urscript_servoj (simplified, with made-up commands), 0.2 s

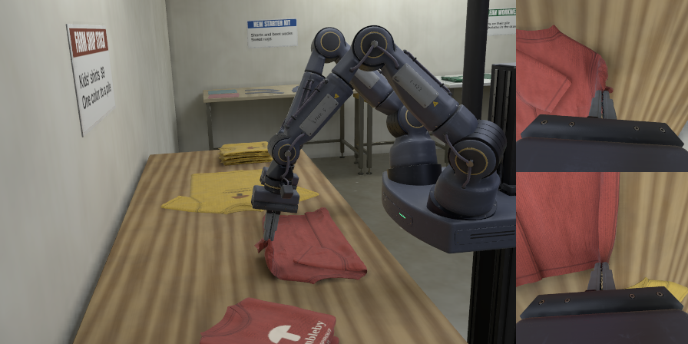R joints -2 43 -6 110 -63 16 -36, 498 -212 42, 30 0 -96, 96 0 30, 2. L joints -39 57 -41 93 21 33 -94, 546 109 87, 20 0 -98, 98 0 20, 2. Torso joints 563. Base. Camera 679 1285 588, -9 -96 -27, -99 11 -5
right: servoj([-0.0263, 0.7553, -0.1082, 1.9273, -1.0992, 0.2806, -0.6213])
right: rq_move(250)
left: servoj([-0.6754, 0.9899, -0.7147, 1.6209, 0.3640, 0.5749, -1.6386])
left: rq_move(251)
set_torso([0.563])
set_base([0.000, 0.000, 0.0000])

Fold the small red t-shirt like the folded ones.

right: servoj([-0.2374, 0.7681, -0.3749, 2.0058, -1.2506, 0.0772, -0.3857])
right: rq_move(255)
left: servoj([-0.7499, 0.9208, -0.7433, 1.7599, 0.3793, 0.4719, -1.6528])
left: rq_move(255)
set_torso([0.562])
set_base([0.000, 0.000, -0.0001])
